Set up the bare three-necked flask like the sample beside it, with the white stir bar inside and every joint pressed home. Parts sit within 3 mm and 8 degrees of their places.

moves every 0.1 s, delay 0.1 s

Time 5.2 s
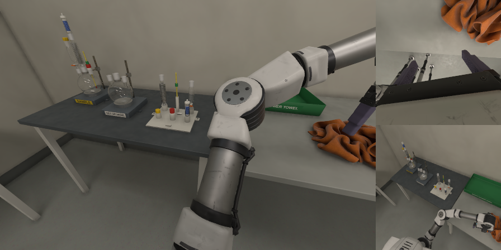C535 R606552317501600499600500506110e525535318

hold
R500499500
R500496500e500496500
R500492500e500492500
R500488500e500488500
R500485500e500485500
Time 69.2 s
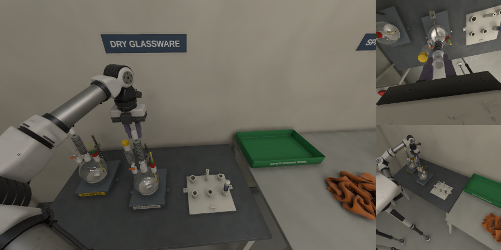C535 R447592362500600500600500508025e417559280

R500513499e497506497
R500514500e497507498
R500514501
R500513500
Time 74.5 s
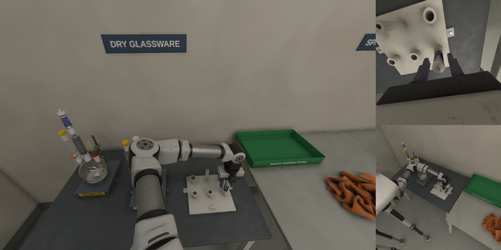C535 R548668357500600500600500508044e463586331

hold
hold
R500501500500500500489
R501502499500500500460
R501502499500500500460
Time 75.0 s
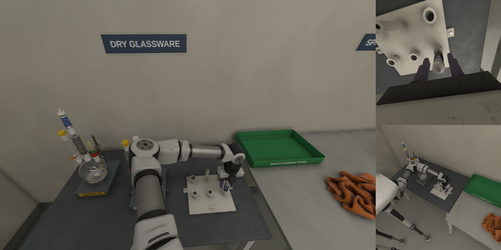C535 R548668357500600500600500508044e463586331

R500501500500500500460
hold
R500498500
R500489500
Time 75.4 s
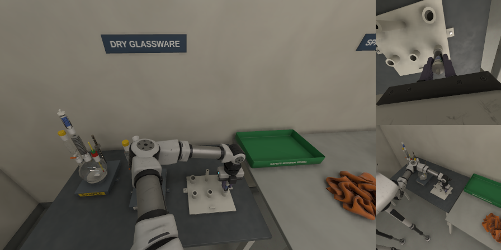C535 R548668357500600500600500508024e463586331

R499477500
R498463500
R495455499
R486451500
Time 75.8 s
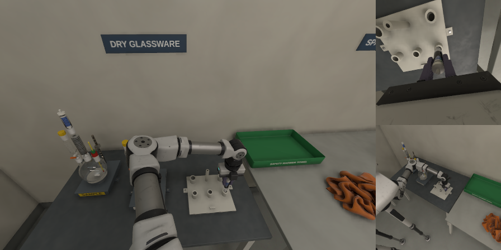C535 R548659357500600500600500508024e462581331

R477451501
R471452502
R468454501
R465457501e472483479
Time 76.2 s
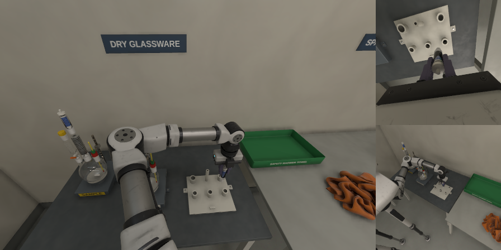C535 R539638357500600501600499508024e454570325

R463458501
R461459502
R460460502
R459462502
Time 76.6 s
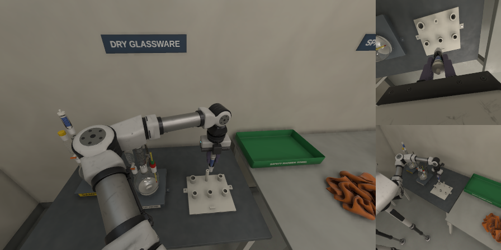C535 R523620358501600501600499508024e442563315

R459463502
R458463502
R457464502
R456465502
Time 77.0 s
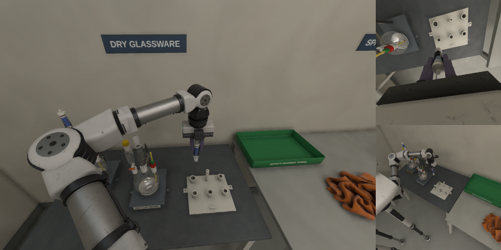C535 R506603359501600501600499508024e433557304

R456466502
R455467502
R454468502
R453469503
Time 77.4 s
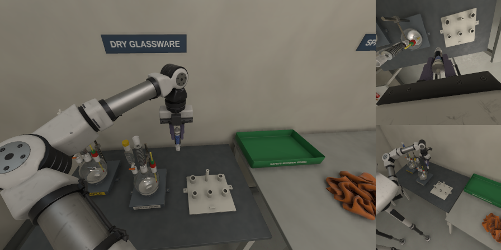C535 R486589359501600500600499508024e426554294

R452471503
R450473503
R450476502e496492485
R453482502499500500500
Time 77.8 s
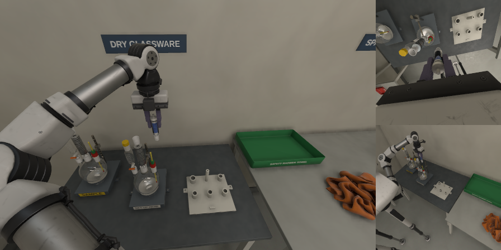C535 R465576361501600500600499508024e423551287

R459489502
R472498502
R485504501
R494505500
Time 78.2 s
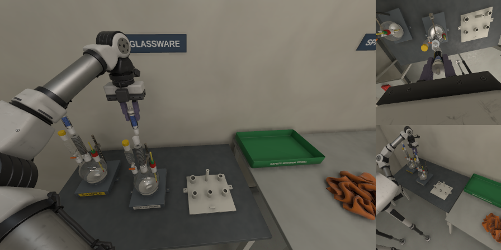C535 R449571362501600499600499508024e422550283

R498504500
R500503500
hold
hold
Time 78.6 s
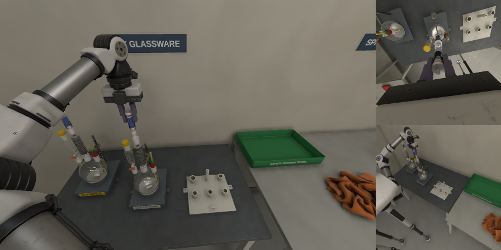C535 R447573362501600500600499508024e421551283

hold
R501502500
R501505500501500500500
R500509500
R500512500
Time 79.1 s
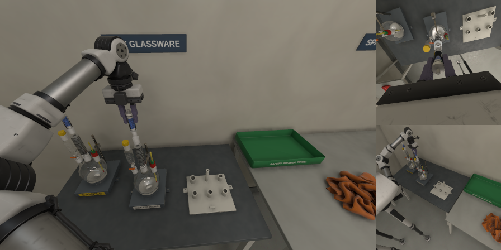C535 R447574362501600500600499508024e421552282

R500514500
R500514500
R500514500
R500515500e498499495
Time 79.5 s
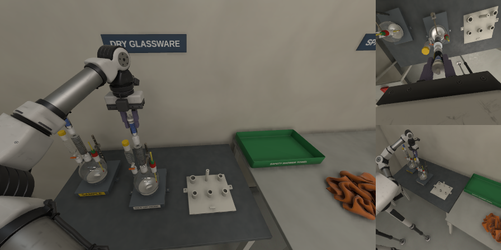C535 R447579362501600500600499508024e419555281

R500514500e499494493
R500514500e499496494
R500514500e498501496
R500514500
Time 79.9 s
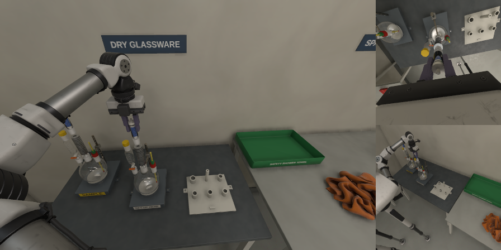C535 R447583362500600501600500508024e419553280

hold
hold
R500506500
R500500500
R500498500
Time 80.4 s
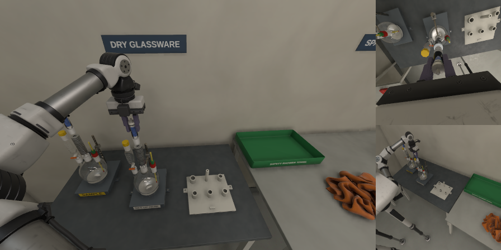C535 R447583362500600501600499508024e419553279

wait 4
R501498499499500500510
R501498499499500500507
hold
hold
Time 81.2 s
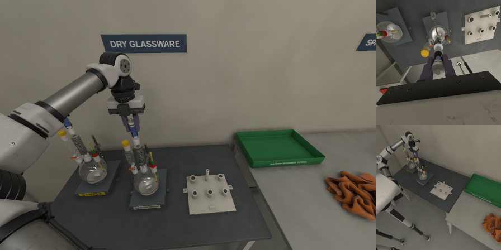C535 R447583362501600501600499508024e419552279

R500500500
hold
R499496500
R500488500
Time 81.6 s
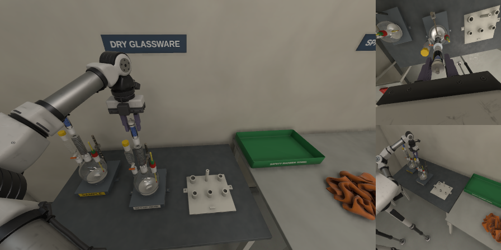C535 R447582362501600500600499508031e419552279

R501485497
R501488491
R503493480500500500519
R509495468
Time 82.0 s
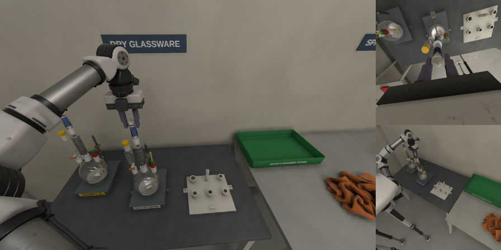C535 R447577360501600500600499508031e420550279

R518496462
R529497462e496494476
R538498469e500491485
R544499477e504490497
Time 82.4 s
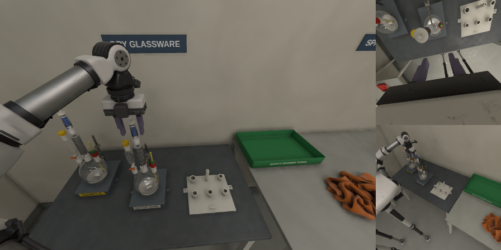C535 R455575345501600501600499508050e417549268

R542500486e506491506
R534500494e507492510
R522500498e505494508
R510500499
